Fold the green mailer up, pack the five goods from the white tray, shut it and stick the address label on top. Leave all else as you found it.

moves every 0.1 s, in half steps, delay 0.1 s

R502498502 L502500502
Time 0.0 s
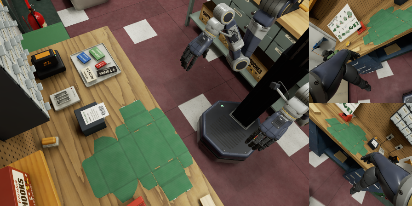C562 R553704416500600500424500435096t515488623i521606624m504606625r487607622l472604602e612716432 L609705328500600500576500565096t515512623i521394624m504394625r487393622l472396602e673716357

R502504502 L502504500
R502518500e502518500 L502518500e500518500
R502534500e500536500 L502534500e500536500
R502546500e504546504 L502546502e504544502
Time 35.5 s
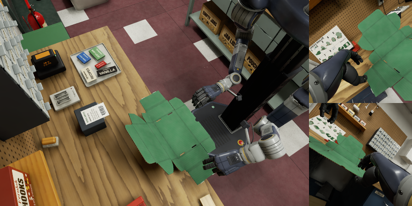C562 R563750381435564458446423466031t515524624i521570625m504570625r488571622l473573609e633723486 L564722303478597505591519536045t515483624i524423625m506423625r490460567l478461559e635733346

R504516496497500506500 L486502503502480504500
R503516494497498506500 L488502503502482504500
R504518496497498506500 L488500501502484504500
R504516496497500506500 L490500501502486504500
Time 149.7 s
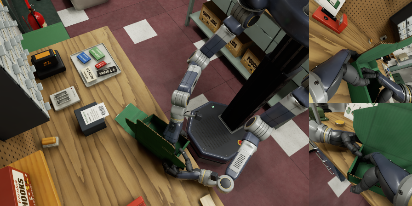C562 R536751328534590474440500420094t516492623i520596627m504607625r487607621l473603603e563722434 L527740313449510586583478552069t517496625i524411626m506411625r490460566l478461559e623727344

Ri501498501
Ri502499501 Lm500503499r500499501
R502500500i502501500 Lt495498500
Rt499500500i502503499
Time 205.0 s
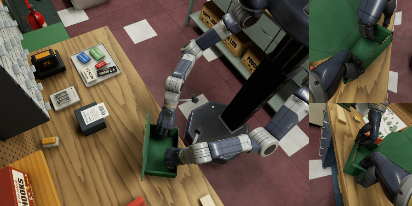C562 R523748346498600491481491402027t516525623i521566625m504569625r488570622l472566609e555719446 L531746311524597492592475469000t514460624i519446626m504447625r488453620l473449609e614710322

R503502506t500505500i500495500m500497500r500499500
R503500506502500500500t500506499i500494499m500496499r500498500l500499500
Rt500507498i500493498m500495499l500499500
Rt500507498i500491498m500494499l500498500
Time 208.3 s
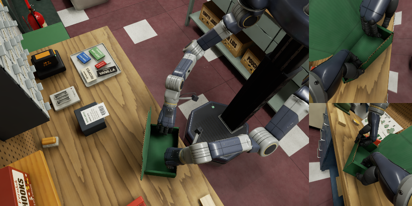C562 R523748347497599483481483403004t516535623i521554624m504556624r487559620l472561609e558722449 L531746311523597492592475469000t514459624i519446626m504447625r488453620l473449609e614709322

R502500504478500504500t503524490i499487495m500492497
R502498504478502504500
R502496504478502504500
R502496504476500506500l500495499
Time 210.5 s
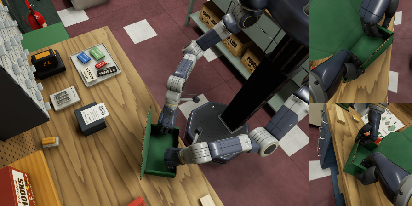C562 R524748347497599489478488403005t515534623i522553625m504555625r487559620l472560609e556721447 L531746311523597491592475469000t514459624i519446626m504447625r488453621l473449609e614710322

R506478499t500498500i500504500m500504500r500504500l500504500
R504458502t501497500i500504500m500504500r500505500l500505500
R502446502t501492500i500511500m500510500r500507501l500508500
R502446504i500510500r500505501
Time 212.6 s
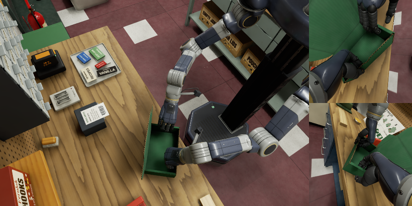C562 R524741350499600493482493402027t515526625i521568626m504569626r487569622l472570609e553718448 L531746311524597492592475469000t515459624i519446626m504447625r488453620l473449609e614710322

R501476494r501497500
R504468502i500501500m500500499r501500500
R505472510m500501500r500501500
R506486518r500502500
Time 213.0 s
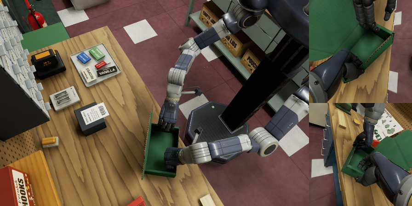C562 R525736350499600493482493402025t515526625i521567626m504566625r488566622l472570609e551716447 L531746311524597492592475469000t515459624i519446626m504447625r488453620l473449609e614710322

R503502516m500501501
R503512508r500501500
R502514504
R504514504
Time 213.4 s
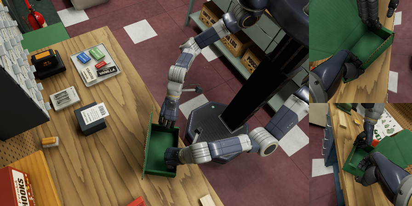C562 R525736352499600493481493402026t515526625i521567626m504567625r488568622l472570609e552717448 L531746311524597492592475469000t515459624i519446626m504447625r488453620l473449609e614710322

R504518504
R507524505
R507528505
R507532507
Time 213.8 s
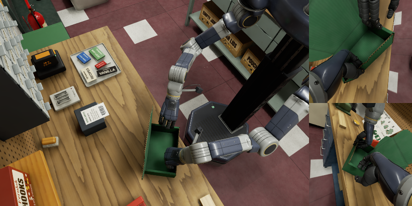C562 R525737352497600491481490402026t515526625i521567626m504568624r488568622l472570609e553718449 L531746311523597492592475469000t515459624i519445626m504447625r488452620l473449609e614710322

R507532507i500500499
Rm500500503
hold
hold
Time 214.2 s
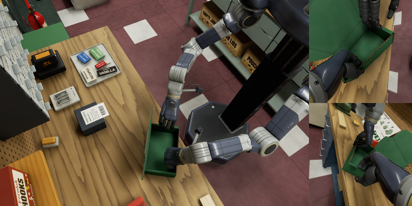C562 R525737352497599490481489402027t515526625i521568625m504568623r488568622l472570609e554719450 L531746311523597492592475469000t515459624i519445626m504447625r488452620l473449609e614709322

R504518504506500497500m500499504
R504504502504500498500
R504488500502500498500
R506470501500500500500i500500501
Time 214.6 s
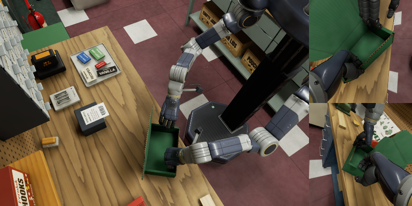C562 R525736352497599490481489402026t515526625i521568625m504567626r488568622l472570609e554719450 L531746311524597492592475469000t515459624i519445626m504447625r488453620l473449609e614710322

R512448505498502500500e482482500
R519438510498506500500m500500499
R528450522498518500500m500500498
R535464529496528502500
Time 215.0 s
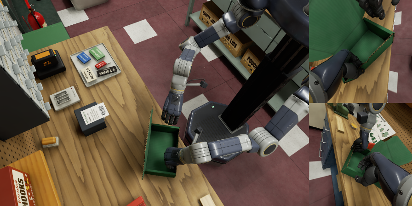C562 R528726354496599489478488403026t515526625i521568626m504567627r488568622l472570609e551717450 L531746311524597492592475469000t515459624i519446626m504447625r488453620l473449609e614710322

R537472533494534503500
R535474533494534503500
R535474533494534503500
R535474537494534503500
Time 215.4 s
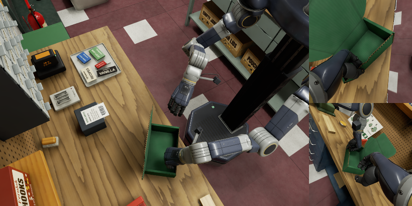C562 R535720361491599486454483413026t515526625i521568626m504567625r488568622l472570609e557721452 L531746311524597492592475469000t515459624i519445626m504447625r488453620l473449609e614710322

R529476556492530503500
R521478576490526505500
R506486594490514505500e563534551
R493494601493502507500e583536557 Lt500474488i500518492m500503499r500503498
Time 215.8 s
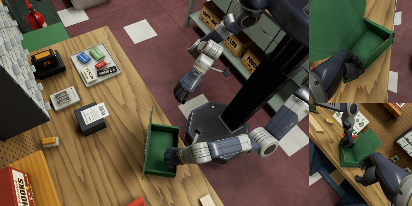C562 R540715372486597482438477425026t515526625i521568626m504567625r488568622l472570609e565727455 L531746311524597492592475469000t515459624i519445626m504447625r488453620l473449609e614710322

R487498604493496507500
R485496602493494507500
R485496602493494509500
R485498602493494509500
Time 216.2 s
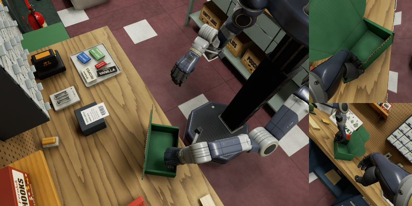C562 R536713397480595474441467426026t515526625i521568626m504567625r488568622l472570609e587735464 L531746311524597492592475469000t514459624i518446626m504447625r487453620l473449609e614710322

R485498602493494507500
R485498602493494507500
R483498604493494507500
R483498602493494507500
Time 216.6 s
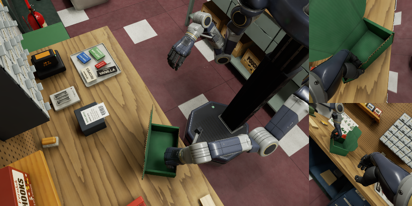C562 R533712418476591467446459427026t515526625i521568626m504567625r488568622l472570609e602737459 L531746311524597492592475469000t514459624i518446626m504447625r487453620l473449609e614709322

R486498590492496505500
R490500571494496503500
R496500541
R499500514500500500500
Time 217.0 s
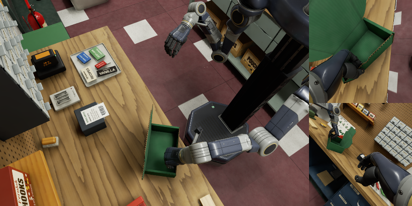C562 R529712436473588461450453428026t515526625i521568626m504567625r488568622l472570609e601737462 L531746311524597492592475469000t514459624i518446626m504447625r487453620l473449609e614710322

R500500502500500500500
hold
hold
L503504512500492498500
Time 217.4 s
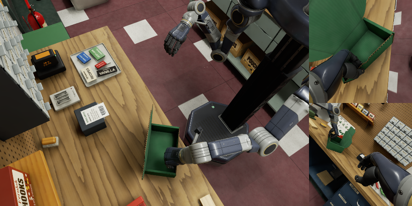C562 R529712436474588461450453427026t515526625i521568626m504567625r488568622l472570609e600737463 L531746311524597492592475469000t514459624i518446626m504447625r487453620l473449609e614709322

L502504524500482498500
L501504532500478500500
L501504536500476500500e507512509
L499504538500472498500e503512512
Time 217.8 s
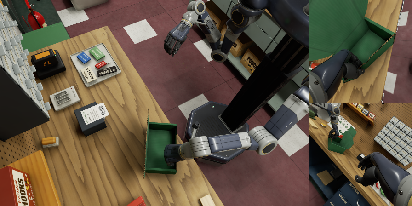C562 R529712436474588461450453427026t515526625i521568626m504567625r488568622l472570609e600737463 L531746316524597495595475481000t514459624i518446625m504447625r487452620l473449609e615712324

L498504540500470498500e500512518
L496502547500470500500
L496502549500468500500
L494502549502466498500
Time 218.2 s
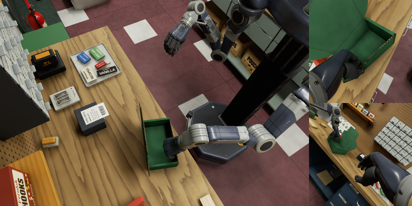C562 R529712436474588461450453427026t515526625i521568626m504567625r488568622l472570609e600737462 L529746325525597500597475501000t514459624i518446625m504447625r487452620l473449609e615714327

L492502547502466498500
L490502547500468500500
L490502549500468500500
L490502547500468500500
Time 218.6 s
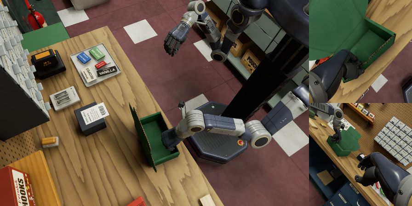C562 R529712436474588461450453427026t515526625i521568626m504567625r488568622l472570609e600737462 L527746335525597506594475524000t514459624i518446625m504447625r487452620l473449609e613715332

L490502545500470500500
L490502541500472500500
L489502539502472500500
L491502535502476500500
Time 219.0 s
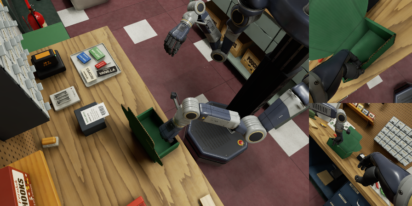C562 R529712436474588461450453427026t515526625i521568626m504567625r488568622l472570609e600737462 L524746344523597511586475544000t514459624i518446625m504447625r487452620l473449609e609715337

L492502529500480500500
L496500518500488500500
hold
Lt499474488m500503498r501503499
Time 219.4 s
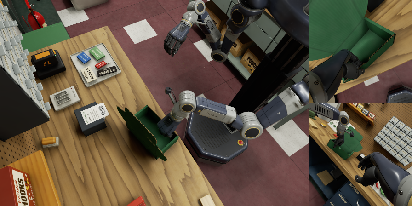C562 R529712437474588461450453427026t515526625i521568626m504567625r488568622l472570609e600737462 L522746349521597513581475553000t514459624i518446625m504447625r487452620l473449609e606714340

hold
Lt499480492i501515494r501502499
Lt500493498i501505499m500501500r500501499
Lt500501500i500499500m500499501r500499500l500499500
Lt500502500i499498500m500498501r499498500l500497500
Lt500503500i499496500m500496500r500496500l500496500
Lt500504500i499496500m500495500r500495500l500495500
L504500500500498500500t500511499i501488499m500489499r500484501l500486500
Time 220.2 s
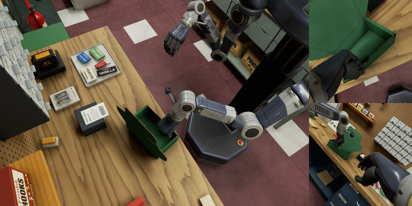C562 R529712436474588461450453427026t515526625i521568626m504567625r488568622l472570609e600737462 L522746349521597514581475553003t514462625i518443626m503445626r487450620l473447609e606714341

Lt500518500i502483500m501486500r500481501l499482500
L502498500t500524500i502478500m501476500r500472501l499478501
Lt501519500i502483500l500483500
Lm500487500l501488499
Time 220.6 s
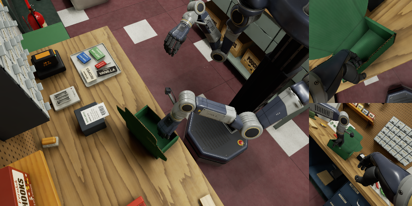C562 R529712436474588461450453427026t515526625i521568626m504567625r488568622l472570609e600737462 L522746349521597514580474554037t514479625i520426626m504429626r487429621l472428610e606714341

Lr500495500l501492499
hold
Ll500497500
hold
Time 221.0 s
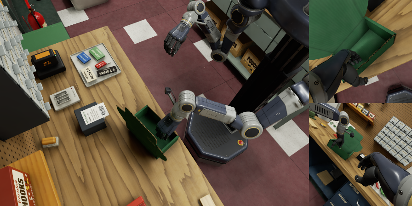C562 R529712436474588461450453427026t515526625i521568626m504567625r488568622l472570609e600737462 L522746349521597514580474554060t515491624i521416625m504416625r487415621l472413609e606714341

hold
L502494500
L502472500498498502500
L504446500498496504500
L510432499497494506500
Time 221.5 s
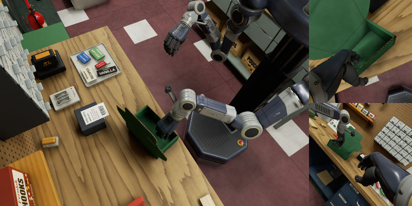C562 R529712436474588461450453427026t515526625i521568626m504567625r488568622l472570609e600737462 L522742349520597513580476555060t515491624i521416625m504416625r487415621l472413609e605713341

L517430492497496508500
L544440470497502512500e523512470
L570454448499510514500
L585464438501514514500
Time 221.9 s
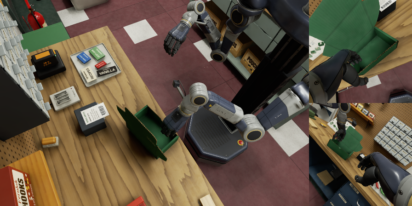C562 R529712437474588461450453427026t515526625i521568626m504567625r488568622l472570609e600737463 L526730346514598511581482557060t515491624i521416625m504416625r487415621l472413609e607713337

L589466436501514516500
L591468438499514516500
L589468438499514514500
L587468436499516514500
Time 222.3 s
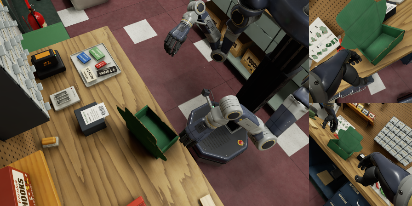C562 R529712436474588461450453427026t515526625i521568626m504567625r488568622l472570609e600737463 L546721331501599510588494547060t515491624i521416625m504416625r487415621l472413609e623722332

L587470436499516514500
L589470436499514516500
L589468436499514516500
L587468438499514514500
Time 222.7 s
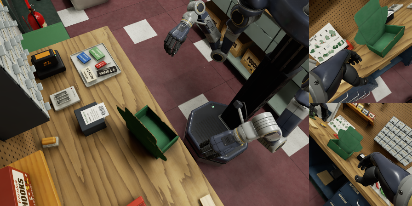C562 R529712436474588461450453427026t515526625i521568626m504567625r488568622l472570609e600737463 L565714318490599510593506537060t515491624i521416625m504416625r487415621l472413609e636728331

L585468440501514514500
L575472445501512514500e535498485
L562476454499510512500
L536486475
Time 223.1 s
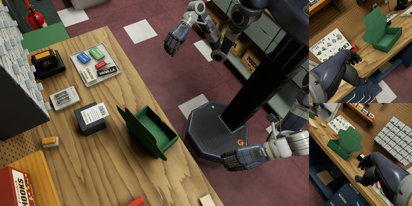C562 R529712436474588461450453427026t515526625i521568626m504567625r488568622l472570609e600737463 L580709307481597511595515529060t515491624i521416625m504416625r487415621l472413609e645729329

L511496493
hold
hold
L502498502
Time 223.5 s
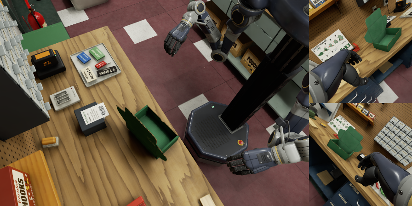C562 R529712436474588461450453427026t515526625i521568626m504567625r488568622l472570609e600737463 L584707303479597512595518526060t515491624i521416625m504416625r487415621l472413609e647729328

hold
Rt500499500i500502500m500501500
Rt500491501i501511502m500506501r500495497l500499500
Rt500478502i502524502m501519502r501481485l503487495
Rt500468500i502529500m502526502r502471464l506472480
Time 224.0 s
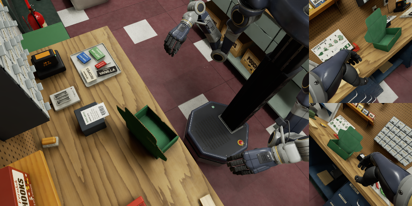C562 R529712436474588461450453427031t515524625i521571626m504569626r488567621l472570609e600737463 L584707303479597512595518526060t515491624i521416625m504416625r487415621l472413609e647729328

Rt501473498i502526496m502527500r502479454l506472462
Rt501482496m501522497r501492462l501483459
Rm501513498r500500483l502496475
Rt500496499r500500496l501501488
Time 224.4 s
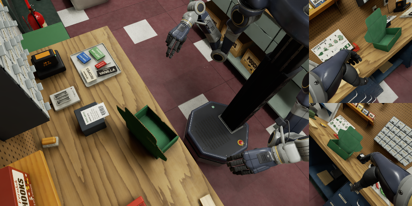C562 R529712436474588461450453427090t515494625i523600626m506597627r490539579l477539580e600737463 L584707303479597512595518526060t515491624i521416625m504416625r487415621l472413609e647729328

Rm500502500r500500498
Rl500501497
B503494505
Rr500500498l501500499 B509483513
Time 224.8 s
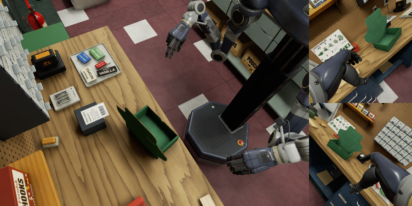C562 R529712436474588461450453427096t515488623i523601626m506606626r490540568l478539561e600737463 L584707303479597512595518526060t515491624i521416625m504416625r487415621l472413609e647729328

B517470523
Rr500501499 B523460531
B527453537
B529449539
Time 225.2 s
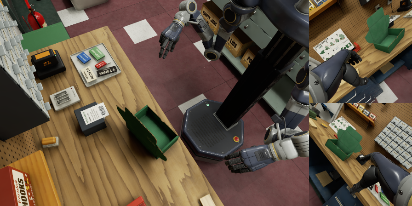C562 R517712435476588460455453424096t515488623i523601626m506606626r490540566l479539560e586737466 L581707306478597510593518532060t515491624i521416625m504416625r487415621l472413609e641729335

B530449540
B527454537
B523461531
B517471523
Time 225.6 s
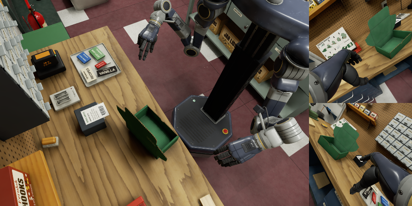C562 R493712432481588457464453420096t515488623i523601626m506606626r490540566l479539560e558737470 L571707311477597507589517543060t515491624i521416625m504416625r487415621l472413609e629729346

B510482514
hold
hold
R508496499
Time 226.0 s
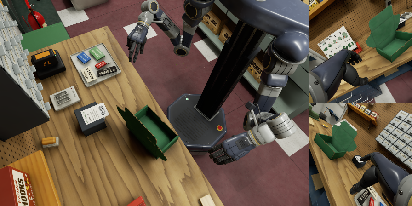C562 R483712430484588456468453418096t515488623i523601626m506606626r490540566l479539560e547737471 L567707313477597506586517547060t515491624i521416625m504416625r487415621l472413609e623729351

hold
L494500503500502500500
hold
hold
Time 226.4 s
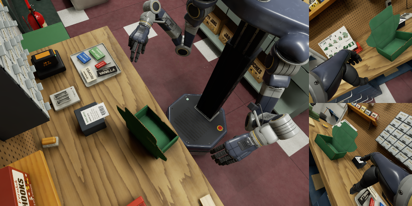C562 R485712429483588456468453418096t515488623i523601626m506606626r490540566l479539560e548737471 L569707312477597507587518547060t515491624i521416625m504416625r487415621l472413609e624729351

hold
hold
hold
R467502511504504498500t500506502i500497500m500493500
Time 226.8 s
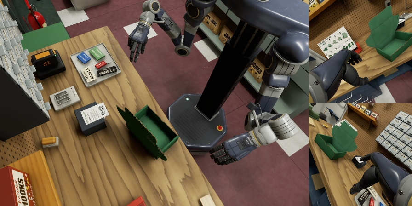C562 R485712429483588456468453418096t515488623i523601626m506606626r490540566l479539560e548737471 L568707312477597507587518547060t515491624i521416625m504416625r487415621l472413609e623729351

R432508524509508493500t500512502i500491500m500488500
R410510532513512493500t500511501m500489500
R403510535513514493500t500511500m500489500
R401508535513514493500m500495500
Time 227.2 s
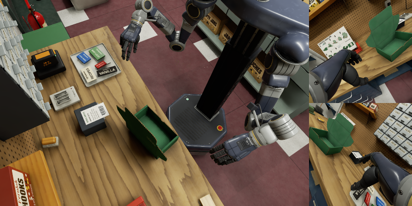C562 R475713432485591461463458417084t515496625i523594627m506597626r490540566l479539560e538734479 L568707312476597507587518547060t515491624i521416625m504416625r487415621l472413609e623729351

R399510535513514493500i500498500m500495500
R399510535513514493500t500502500i500497500m500498500e431456536
R399510535515514493500t500501500i500501500m500499500e433452532
R399510535515514493500t500506500i500499500m500498500r500500499l500500499e432450524
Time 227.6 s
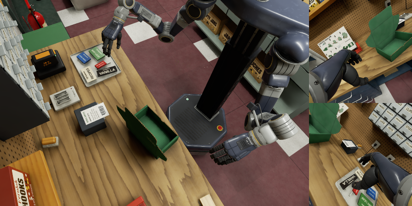C562 R450716441488596474451471418071t515504625i523590626m506589626r490540566l479539560e522726487 L568707312477597507587518547060t515491624i521416625m504416625r487415621l472413609e624729351

R399510533513514493500t500501500m500500499r501500500l500501500
R399510533513514493500t500504500i500499500m500497500r500500499l500500499
R401510533515514493500t500498500i500499500m500501500r500500501l500500501
R401512535515514493500
